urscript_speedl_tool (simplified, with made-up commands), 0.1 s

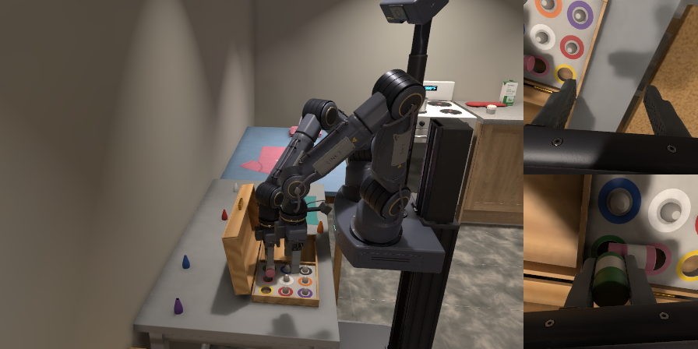R 27 725 1049, 0 100 -1, 16 -1 -99, 28. L 82 603 864, 0 100 0, 16 0 -99, 70. Base. Camera 783, 0 38 92, 100 0 0

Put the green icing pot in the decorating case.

right: speedl(in_tool([0.026, -0.047, -0.108, -0.02, -0.04, 0.00]), a=5)
right: rq_move(203)
left: speedl(in_tool([0.005, -0.001, -0.003, 0.00, 0.00, 0.00]), a=5)
left: rq_move(93)
set_base([0.000, 0.000, 0.00])
